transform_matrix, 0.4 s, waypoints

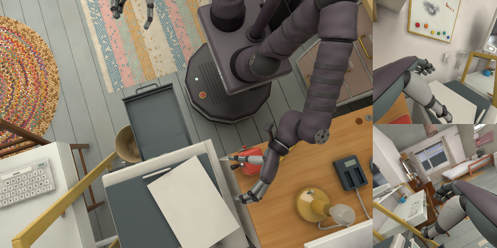R 485 -33 474, 59 70 -40, 80 -57 19, 84, tips 15 -5 140, 21 93 141, 4 93 141, -12 94 136, -27 93 121. L 339 550 401, 84 0 -55, -23 -91 -35, 114, tips 15 24 137, 21 -109 141, 4 -109 141, -13 -110 136, -28 -111 118. Camera 470 458 1201, -5 -15 -99, -94 33 0
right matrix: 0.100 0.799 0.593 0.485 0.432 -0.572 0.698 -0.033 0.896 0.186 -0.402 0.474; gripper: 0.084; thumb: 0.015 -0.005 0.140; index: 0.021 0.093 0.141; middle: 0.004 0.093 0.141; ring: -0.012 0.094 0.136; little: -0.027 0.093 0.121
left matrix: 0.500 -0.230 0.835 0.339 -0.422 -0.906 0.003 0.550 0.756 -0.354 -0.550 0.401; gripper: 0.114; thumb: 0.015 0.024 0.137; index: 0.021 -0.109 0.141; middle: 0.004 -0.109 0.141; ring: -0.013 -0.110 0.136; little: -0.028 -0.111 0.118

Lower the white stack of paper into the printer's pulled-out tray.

right matrix: -0.205 0.829 0.521 0.463 0.546 -0.345 0.764 0.044 0.813 0.440 -0.382 0.434; gripper: 0.049; thumb: 0.015 0.011 0.140; index: 0.021 0.073 0.141; middle: 0.004 0.073 0.141; ring: -0.012 0.074 0.136; little: -0.027 0.074 0.121
left matrix: 0.516 -0.403 0.756 0.443 -0.626 -0.780 0.011 0.546 0.585 -0.479 -0.655 0.376
